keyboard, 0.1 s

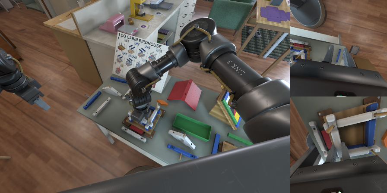R -19 617 298, 0 100 0, 48 0 88, 17. L -405 421 264, 0 100 0, -88 0 48, 30. Base. Head -12 54. Camera 693, 0 81 59, 100 0 0

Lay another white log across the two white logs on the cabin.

R> f1 w1 z13
